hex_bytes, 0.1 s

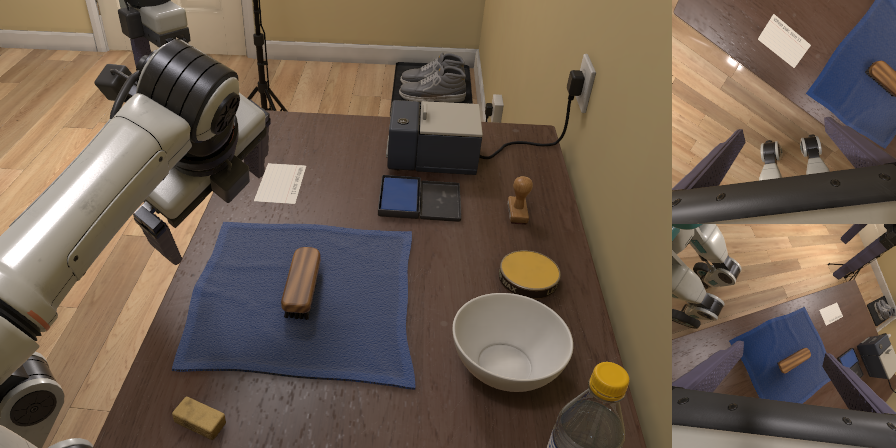R -143 438 592, -11 83 55, 63 -37 69, 128. L -266 478 921, 0 100 0, 62 0 -79, 128. Camera 688, 0 62 79, 100 1 0

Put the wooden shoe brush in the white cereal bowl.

8158958768068299250008007FF800800800800000
